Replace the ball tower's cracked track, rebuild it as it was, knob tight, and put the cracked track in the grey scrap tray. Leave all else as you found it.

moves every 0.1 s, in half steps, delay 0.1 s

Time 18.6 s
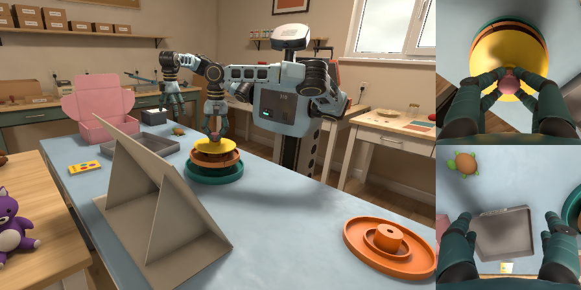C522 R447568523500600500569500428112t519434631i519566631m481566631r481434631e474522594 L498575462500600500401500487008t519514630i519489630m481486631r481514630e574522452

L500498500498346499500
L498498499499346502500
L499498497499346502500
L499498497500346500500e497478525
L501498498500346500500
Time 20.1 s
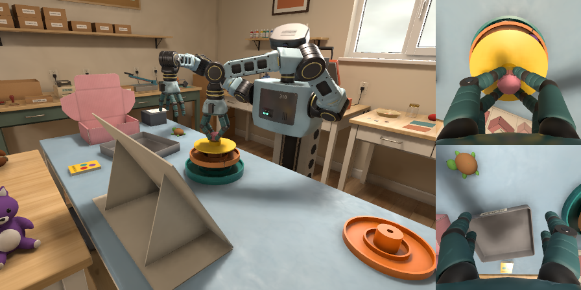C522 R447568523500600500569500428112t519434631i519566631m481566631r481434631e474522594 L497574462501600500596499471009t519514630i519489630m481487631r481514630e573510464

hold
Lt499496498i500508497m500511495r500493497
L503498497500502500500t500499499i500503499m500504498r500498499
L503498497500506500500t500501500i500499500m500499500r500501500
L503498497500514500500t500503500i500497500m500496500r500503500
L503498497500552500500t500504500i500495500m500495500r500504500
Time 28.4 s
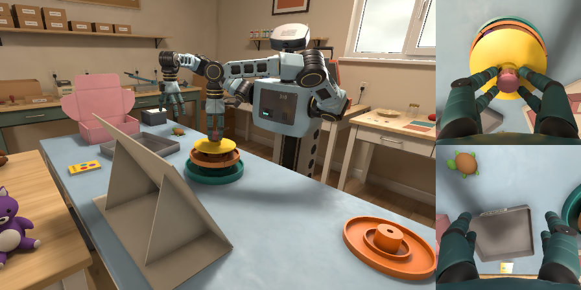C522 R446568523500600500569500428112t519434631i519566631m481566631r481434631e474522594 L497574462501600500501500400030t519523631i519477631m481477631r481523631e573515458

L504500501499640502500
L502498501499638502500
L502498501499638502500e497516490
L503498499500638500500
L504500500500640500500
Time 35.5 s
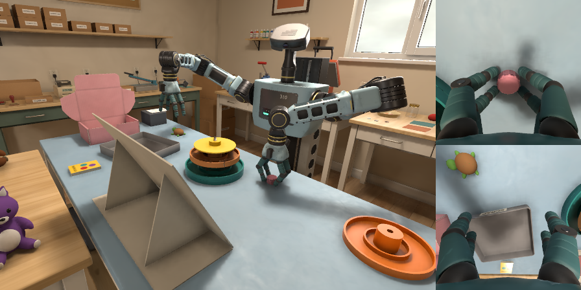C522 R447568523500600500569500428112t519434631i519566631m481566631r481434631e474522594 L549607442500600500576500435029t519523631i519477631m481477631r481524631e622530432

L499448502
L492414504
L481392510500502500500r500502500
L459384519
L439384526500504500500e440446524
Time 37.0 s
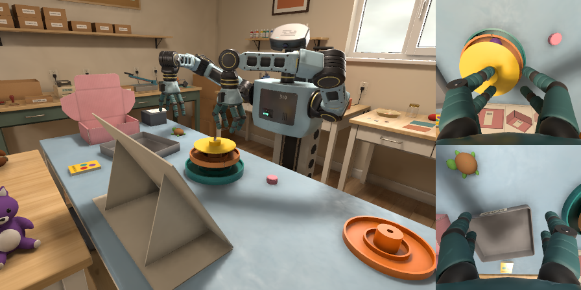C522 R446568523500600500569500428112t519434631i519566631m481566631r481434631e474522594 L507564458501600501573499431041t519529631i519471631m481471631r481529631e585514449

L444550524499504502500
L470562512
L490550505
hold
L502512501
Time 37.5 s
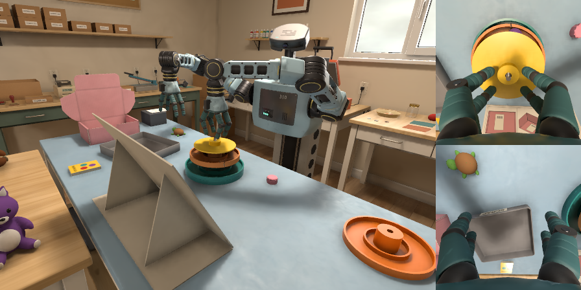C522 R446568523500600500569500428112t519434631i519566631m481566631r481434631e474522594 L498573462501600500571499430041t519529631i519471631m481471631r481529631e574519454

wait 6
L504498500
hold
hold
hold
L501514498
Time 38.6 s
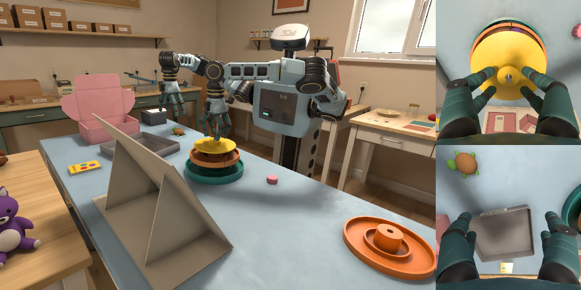C522 R447568523500600500569500428112t519434631i519566631m481566631r481434631e474522594 L498573462501600500571500430041t519529631i519471631m481471631r481529631e574520454

L500530496t500494500i500505500m500505500r500495500
L500540496
L499538497t500494500i500505500m500506500r500495500
L501526498t500494500i500505500m500506500r500495500
L502514501t500499500i500505500m500506500r500495500
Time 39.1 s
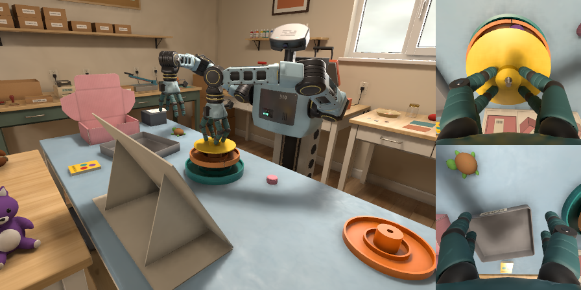C522 R446568523500600500569500428112t519434631i519566631m481566631r481434631e474522594 L497578462501600500571500430032t519523631i519475631m481475631r481525631e573521453

Li500505500m500506500r500495500
Li500499500m500501500r500495500
Lt499496499i500503499m500504499r500497499
Lt499490497i500510497m500511496r500489496
Lt500486495i500518493m500519493r500482493
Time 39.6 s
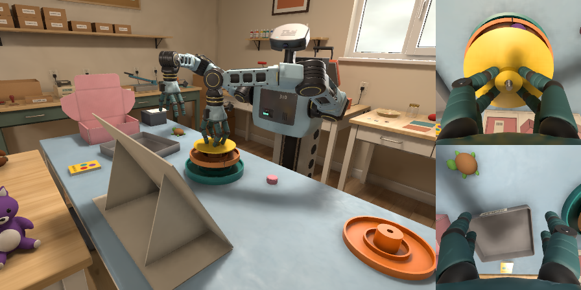C522 R447568523500600500569500428112t519434631i519566631m481566631r481434631e474522594 L497580462500600500571500430028t519522631i519478631m481479631r481521631e573522452

Lt500486495i500520493m500520492r500481492
L502498501m500519493r500482493
L502482501m500517494
L502458501
L504426500
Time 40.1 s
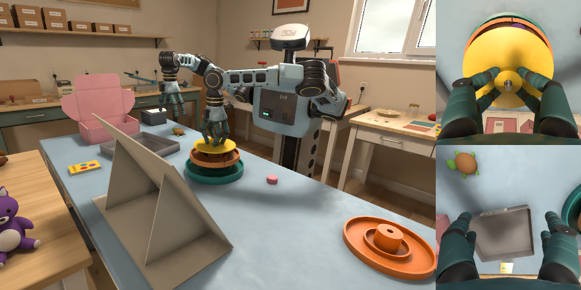C522 R446568523500600500569500428112t519434631i519566631m481566631r481434631e474522594 L497580461501600500571500430024t519520631i519480631m481482630r481518630e573522453

L507402494
L518406470
L532424444
L548460411
L559490388
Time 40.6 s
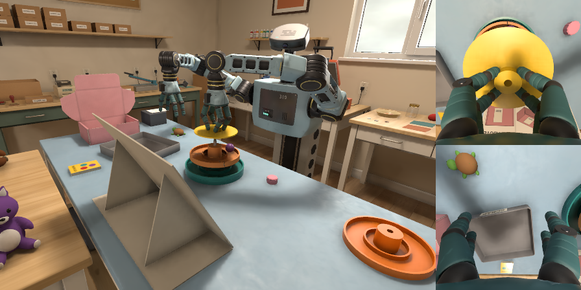C522 R446568523500600500569500428112t519434631i519566631m481566631r481434631e474522594 L499565458500600500571500430024t519520631i519480631m481482630r481518630e575518454

L564518374e558508449
L565536371
L564552374
L564566381
L558582389
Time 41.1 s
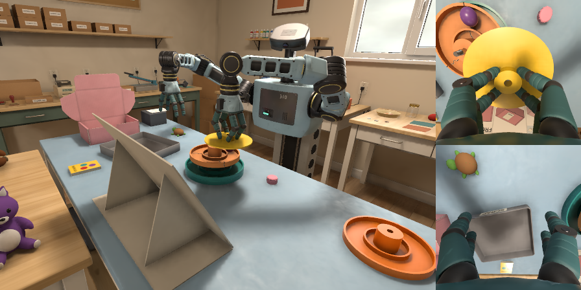C522 R447568523500600500569500428112t519434631i519566631m481566631r481434631e474522594 L510567435500600501571500430024t519520631i519480631m481482630r481518630e586519445

L554596401
L546610412
L539618429
L530614447
L522602463
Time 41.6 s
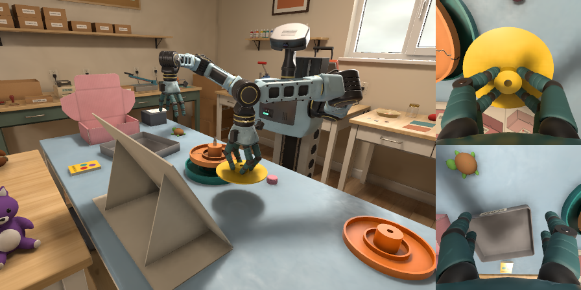C522 R447568523500600500569500428112t519434631i519566631m481566631r481434631e474522594 L520588415501600501571500430024t519520631i519480631m481482630r481518630e594530435

L515582478
L508566490
L505550498
L504538500t500490497i500515495m500512496r500487496
L504524501t500497499i500505499m500504499r500496499
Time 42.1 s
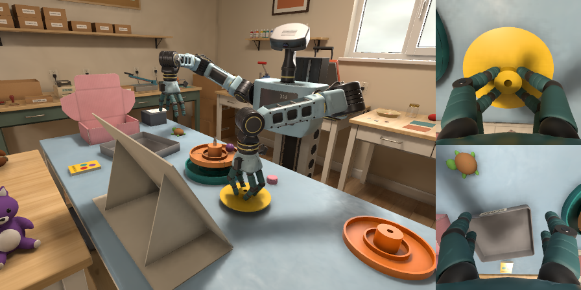C522 R447568523500600500569500428112t519434631i519566631m481566631r481434631e474522594 L522603411501600501571500430024t519520630i519480631m481482630r481518630e594535433

L502514501t500501500i500499500m500499500r500501500
Lt500503500i500497500m500497500r500503500
Lt500505500i500495500m500495500r500505500
Lt499506500i500494500m500492500r500508500
Li500496500m500492500r500506500
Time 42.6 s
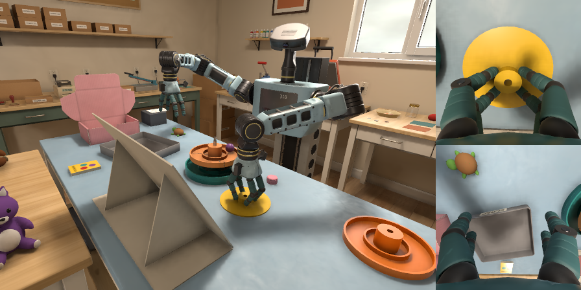C522 R447568523500600500569500428112t519434631i519566631m481566631r481434631e474522594 L522606411501600500571500430031t519524631i519476631m481479631r481521631e594536433

Lt499502500m500496500
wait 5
L501498503
hold
hold
L501470503499502502500t500496500i500505500m500504500r500496500
L502440505
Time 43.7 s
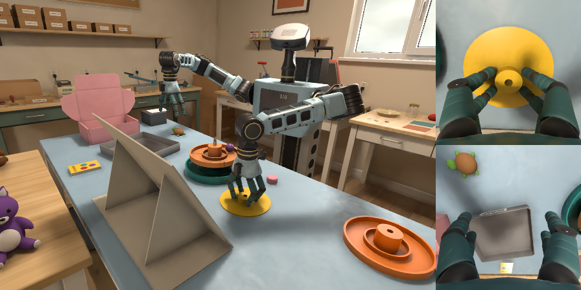C522 R447568523500600500569500428112t519434631i519566631m481566631r481434631e474522594 L522605411501600500571500430038t518527631i519473631m481473631r481527631e594536433

L504404525500504500500t501500500i500501500m500501500r500500501
L503384548500506500500t500496500i500506499m500507499r500494499e513444518
L504382581500508500500t500501500i500501500m500501500r500500501
L503390606500508500500t500495499i500508498m500507498r500492498
L502406627501510498500t500499500i500499500m500499500r500501500
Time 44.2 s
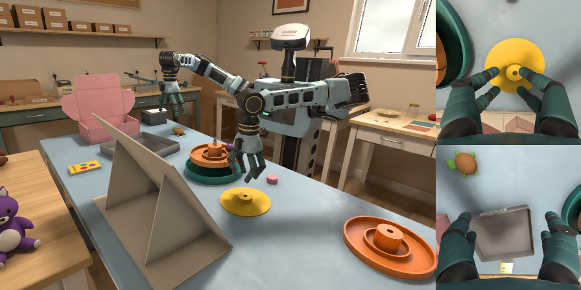C522 R447568523500600500569500428112t519434631i519566631m481566631r481434631e474522594 L522588419500600500569500427030t518524631i519478631m481478631r481523631e597528435

L499424640501510498500
L493444649501510498500t500501501m500497501r500503501
L487462655503510499500
L477476658503508499500
L469486657503508499500
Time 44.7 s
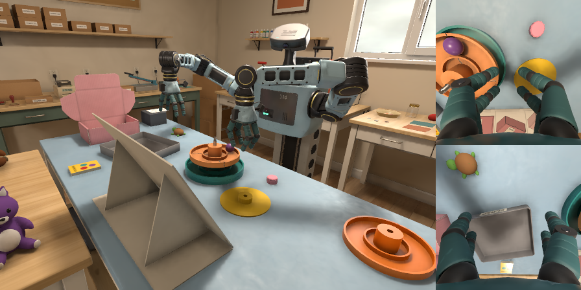C522 R447568523500600500569500428112t519434631i519566631m481566631r481434631e474522594 L520575446500600499564499423029t519523631i519477631m481477631r481523631e597519440

L459494645502508501500
L453502626502508501500
L460524590502508501500
L475540555
L488538526502504501500
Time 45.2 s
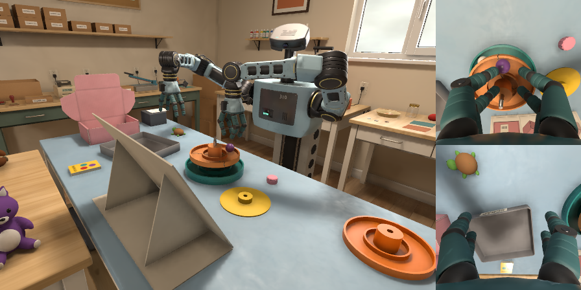C522 R446568523500600500569500428112t519434631i519566631m481566631r481434631e474522594 L512575470501600499560499420030t519523631i519477631m481477631r481523631e586515447

hold
hold
hold
hold
L502500501
L502502501
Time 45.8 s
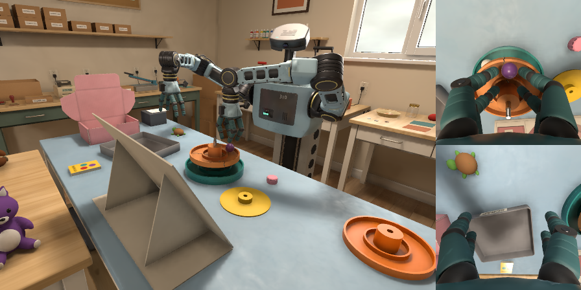C522 R447568523500600500569500428112t519434631i519566631m481566631r481434631e474522594 L511579472500600500559500419030t519523631i519477631m481477631r481523631e583517448

L503514499
L503530499
L501540498
L501542498t500495500i500504500m500504500r500495500
L501538498e492508499
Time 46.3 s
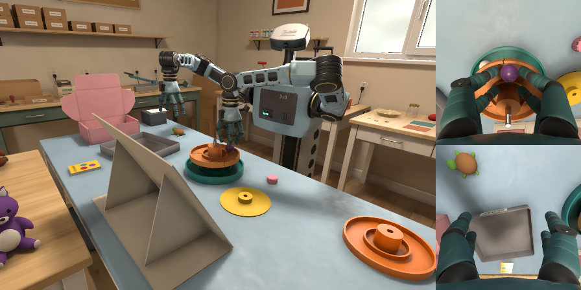C522 R447568523500600500569500428112t519434631i519566631m481566631r481434631e474522594 L511584472501600500559500419029t519523631i519477631m481477631r481523631e583518447

L503530499t500495500m500504500r500495500
L503520499t500495500i500504500m500504500r500495500
Lt500495500i500504500m500504500r500495500
Lt500495500i500504500m500504500r500495500
Lt500495500i500504500m500504500r500495500
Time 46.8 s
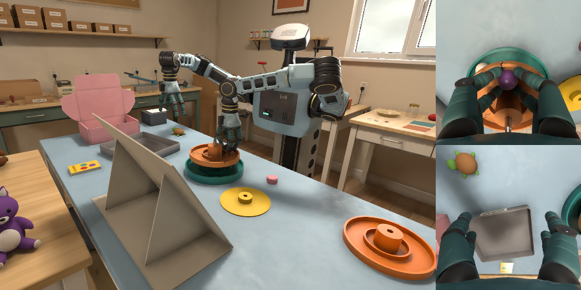C522 R447568523500600500569500428112t519434631i519566631m481566631r481434631e474522594 L511588471500600500559500419015t519515631i519483631m481483631r481515631e582519447

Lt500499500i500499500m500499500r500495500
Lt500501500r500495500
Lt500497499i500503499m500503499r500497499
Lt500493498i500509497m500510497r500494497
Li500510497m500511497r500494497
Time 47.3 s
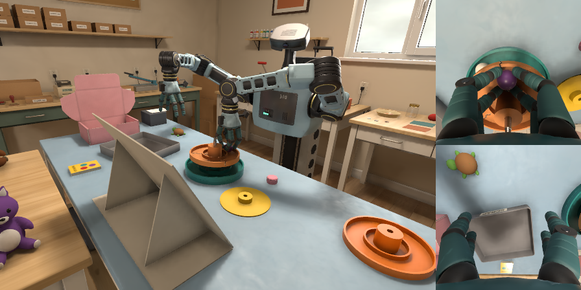C522 R447568523500600500569500428112t519434631i519566631m481566631r481434631e474522594 L511588471500600500559500419012t519512631i519484631m481484631r481511631e582519447

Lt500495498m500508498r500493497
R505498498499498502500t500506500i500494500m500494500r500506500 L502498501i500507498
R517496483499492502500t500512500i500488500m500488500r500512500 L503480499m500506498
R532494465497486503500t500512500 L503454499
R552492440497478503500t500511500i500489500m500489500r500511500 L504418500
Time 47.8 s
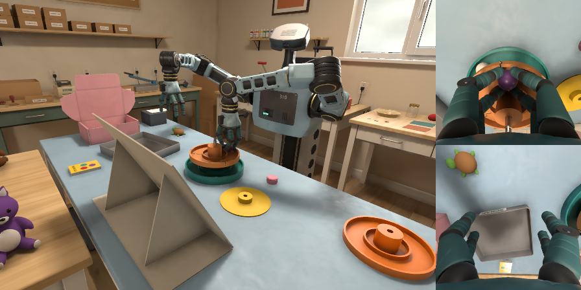C522 R447568522500600500571500429099t519443631i519558632m481558632r481442632e474522594 L510587471500600500559500419007t519510630i519486630m481487631r481511631e582519447

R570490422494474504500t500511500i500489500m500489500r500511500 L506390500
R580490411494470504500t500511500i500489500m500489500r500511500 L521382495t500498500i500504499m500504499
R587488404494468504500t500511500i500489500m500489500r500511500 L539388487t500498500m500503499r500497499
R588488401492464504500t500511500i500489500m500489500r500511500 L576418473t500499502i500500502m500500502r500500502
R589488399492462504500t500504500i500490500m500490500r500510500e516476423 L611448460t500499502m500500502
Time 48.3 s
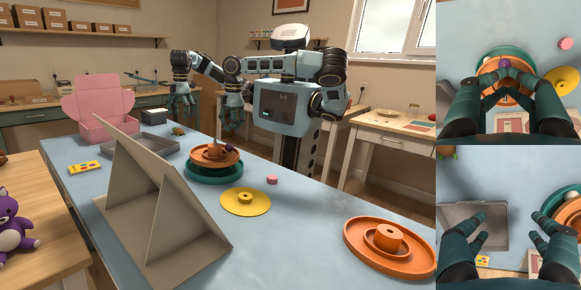C522 R460566506497600497582501443067t519460631i519543632m481543632r481457632e475518585 L513568470500600500559500419000t519506629i519492629m481492629r481505629e586513449

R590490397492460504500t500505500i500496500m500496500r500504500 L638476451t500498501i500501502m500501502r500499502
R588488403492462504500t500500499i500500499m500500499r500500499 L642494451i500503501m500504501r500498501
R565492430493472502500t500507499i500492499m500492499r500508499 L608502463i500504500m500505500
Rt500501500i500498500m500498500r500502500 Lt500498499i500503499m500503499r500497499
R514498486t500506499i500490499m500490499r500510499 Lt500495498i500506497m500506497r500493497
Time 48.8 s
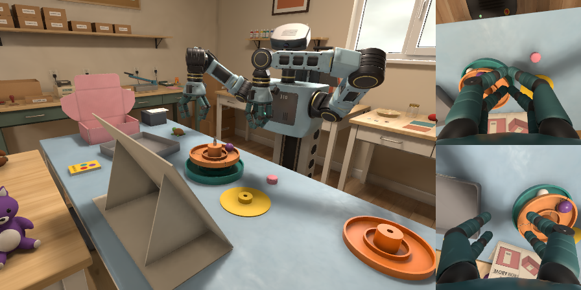C522 R476564488496600492593501464051t519467631i519534631m481534631r481466631e478514570 L536564462499600500559501419000t519505631i519492632m481492632r481506632e609513441

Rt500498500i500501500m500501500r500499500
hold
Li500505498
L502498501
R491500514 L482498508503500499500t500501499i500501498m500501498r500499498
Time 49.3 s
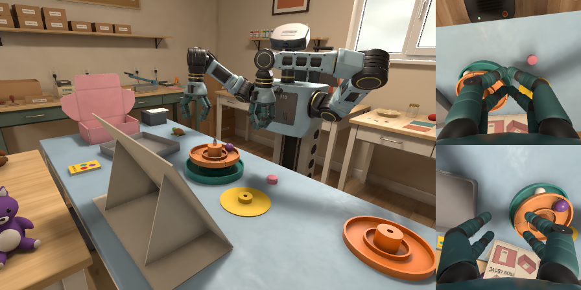C522 R477564487497600491594500466051t519466631i519533631m481533631r481467631e478514569 L538564462500600500559500419000t519504631i519492631m481493631r481505631e611513440

R475500531 L456498515504500495500t500510501i500493500m500492500r500509500
R454500553 L422498526508502490500t500518500i500486500m500485500r500517500
R439502573 L395498535509502486500t500517500i500485500m500485500r500517500
R428504584 L378506542510502485500t500510500i500490500m500490500r500511500
R424508589 L375520543510502485500m500496500
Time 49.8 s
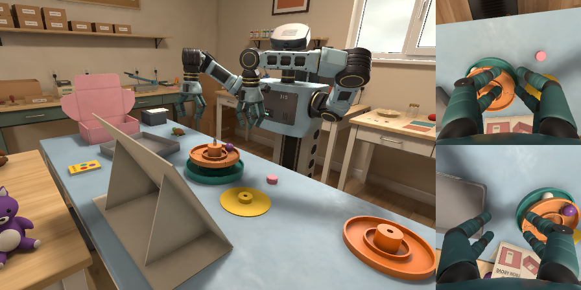C522 R470564495497599490594500466052t519466631i519534631m481534631r481466631e476516575 L526563465506600504559500419026t519522631i519480631m481479631r481520631e600513443

R434516580 L399548537512502485500
R449524562 L433576526511502487500
R468522539 L465590513511502487500
L488590504509502488500
L497566501
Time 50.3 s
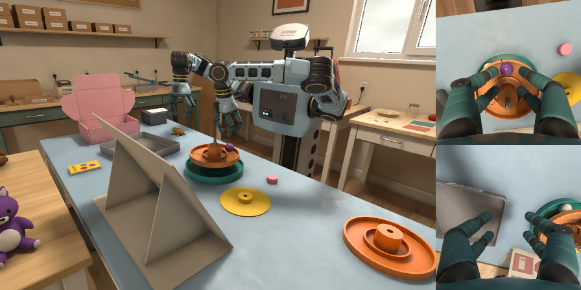C522 R458568508497599490594499466052t519466631i519534631m481534631r481466631e473522588 L510576470518598512557500418030t519523631i519477631m481477631r481523631e576521450

L502538501503500497500
hold
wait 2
L503500499
hold
hold
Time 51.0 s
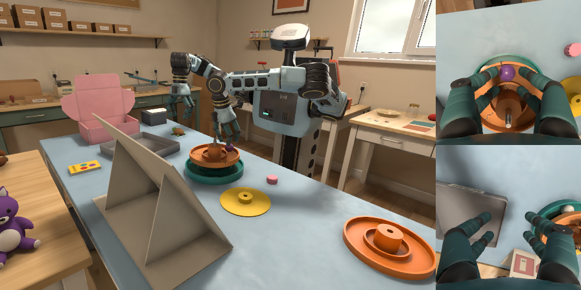C522 R458569508497600491594500466052t519466631i519534631m481534631r481466631e473522588 L510581471520597514557500418030t519523631i519477631m481477631r481523631e575523450

hold
L503500499
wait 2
L505520504
L505538508t500494500i500504500m500505500r500495500
L507550509
L509548510t500494500i500504500m500505500r500495500
L508532507t500494500i500504500m500505500r500495500
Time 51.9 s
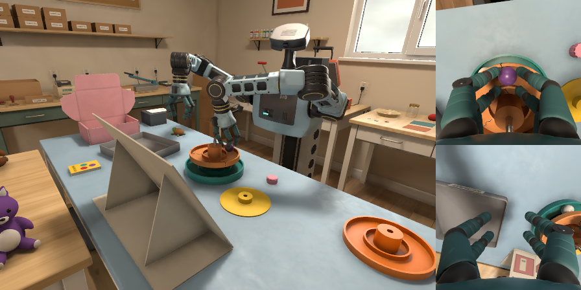C522 R458569508497600491594500466052t519466631i519534631m481534631r481466631e473522588 L510587471520597513557500418022t519518631i519480631m481481631r481519631e574525449

Lt500494500i500504500m500505500r500495500
Lt500494500i500504500m500505500r500495500
Lt500498500i500504501m500501500r500495500
Lt500500499i500499500r500494499
Lt500497499i500501499m500503499r500497499
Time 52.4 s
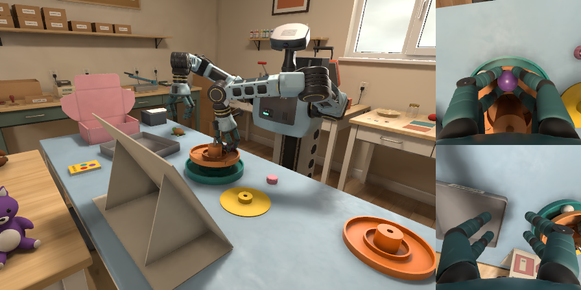C522 R458568508497600491594500466052t519466631i519534631m481534631r481466631e473522588 L511589472520597514557500418013t519513632i519484631m481485632r481515632e574526448

Lt500493498i500506498m500509497r500493497
Lt500492497i500509497m500511496r500491496
hold
Lt499495498
L501498498t499495498
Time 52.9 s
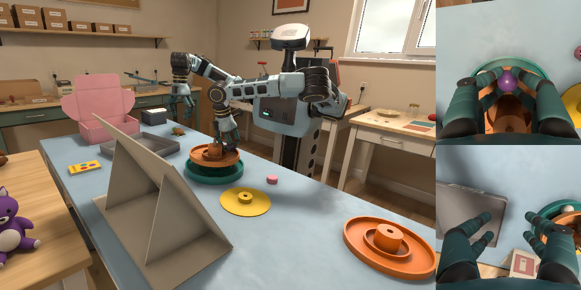C522 R458568508497600491594500466052t519466631i519534631m481534631r481466631e473522588 L511590472520597514557500418009t519510631i519485630m481487631r481513631e574526448

L501480498m500508497
L501456498
L503424497500498500500
L513404494500494500500t499496499i500504499m500506498r500496499
L538410474500492500500i500505499
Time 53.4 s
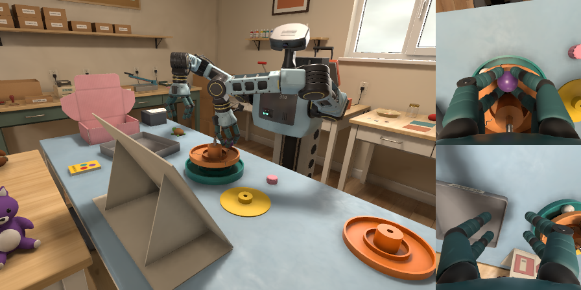C522 R458569508497600491594500466052t519466631i519534631m481534631r481466631e473522588 L511581471519597514558500419009t519510631i519485630m481487631r481512631e576523449

L565428447500490500500i500506498m500507497r500494498
L590460420500488500500t500494498i500507498m500508497
L607486403501486498500r500493497e608490446
L617504399501486498500
L620512395501486498500i500507497
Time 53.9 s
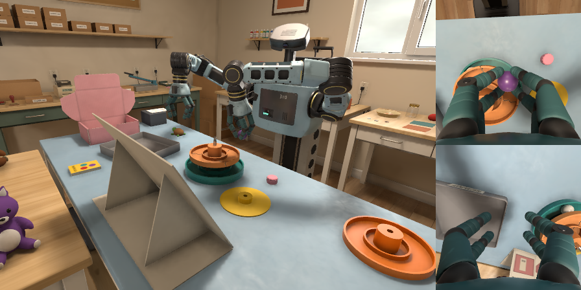C522 R458569508497600491594500466052t519466631i519534631m481534631r481466631e473522588 L526572458518597515565500424009t519510631i519485631m481487631r481512631e593519441

L622516396501486498500
L623516394501484498500
L623518394501484498500
L623518394499482497500
L622518396499484497500
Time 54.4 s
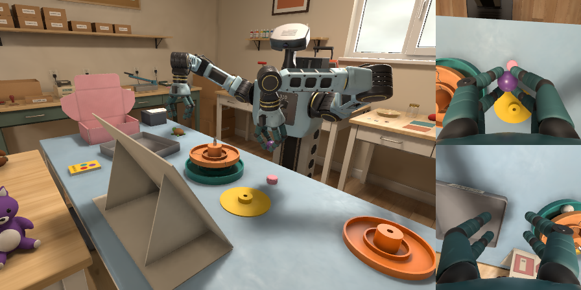C522 R458568508497600491594500466052t519466631i519534631m481534631r481466631e473522588 L547575439516597518572501430009t519510631i519485630m481487631r481512630e613523435

L622518396499484497500
L620518395499484497500e592540500
L620518395499482497500e583540506
L620518395499482497500e576540509
L622518396499482497500e567540510
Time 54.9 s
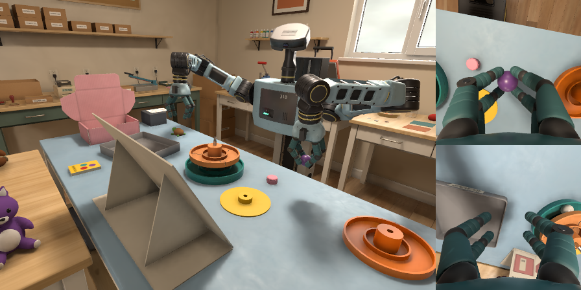C522 R458568508497600491594500466052t519466631i519534631m481534631r481466631e473522588 L570578419514597520579501439009t519510631i519485630m481487631r481512630e633531433

L622518396499484497500
L622518396499486497500
L622520396499486497500
L620522395499486497500
L619532399497486497500
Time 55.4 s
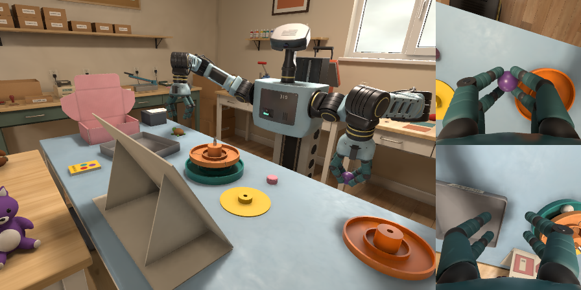C522 R458568508497600491594500466052t519466631i519534631m481534631r481466631e473522588 L593582399511597521585502448009t520510631i519485630m481487631r481512630e644539435

L610544406497486497500
L587558428497488497500
L558566453497490497500
L533552476
hold
